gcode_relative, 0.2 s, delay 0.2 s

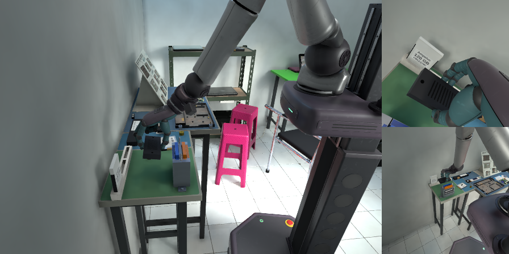R 574 143 116, 15 4 -99, 96 23 15, 47, tips 15 15 124, 24 77 125, 6 77 125, -10 41 58, -21 40 53. Base. Camera 390 733 502, 9 -88 -47, -99 -11 1

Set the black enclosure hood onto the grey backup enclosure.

G91 G1 X-21.4 Y0.8 Z9.6 A-0.6 B2.2 C-0.4 S32.4
